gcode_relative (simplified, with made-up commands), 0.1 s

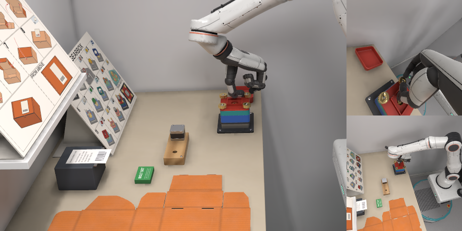R 431 -278 883, -4 -2 -100, -90 -44 5, 6, tips 24 46 155, 26 84 156, 9 62 97, -14 58 86, -31 57 78. Base. Camera 423 1433 1677, 13 -89 -44, -99 -11 -9

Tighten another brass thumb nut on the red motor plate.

G91 G1 X0.4 Y0.3 Z0.0 A0.1 B-0.1 C-6.9 S0.0
M100 (thumb) -0.6 1.0 0.1
M100 (index) -0.3 -1.0 0.0
